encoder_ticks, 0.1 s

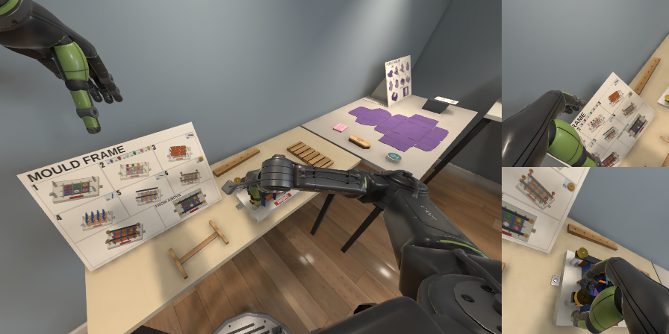R joints 61 45 -68 128 39 -94 73, 437 -139 91, -1 0 -100, 100 -1 -1, 41, tips 15 18 125, 23 73 126, 7 74 126, -10 40 66, -21 39 60. L joints 124 36 -77 101 90 -102 64, 443 127 424, 0 0 -100, -100 0 0, 96, tips 15 12 123, 21 -106 124, 4 -106 125, -13 -107 122, -28 -104 102. Torso joints 356. Base. Camera 102 -25 551, 70 -22 -68, -29 -96 0
2745,2555,1279,3506,2492,979,2878,41,15,18,125,23,73,126,7,74,126,-10,40,66,-21,39,60,3461,2462,1172,3196,3071,892,2780,96,15,12,123,21,-106,124,4,-106,125,-13,-107,122,-28,-104,102,356,0,0,2048

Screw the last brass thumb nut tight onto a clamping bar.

2745,2554,1280,3504,2493,979,2877,38,15,20,125,23,73,126,7,74,126,-10,40,66,-21,39,60,3461,2462,1172,3196,3071,892,2780,96,15,12,123,21,-106,124,4,-106,125,-13,-107,122,-28,-104,102,356,0,0,2048
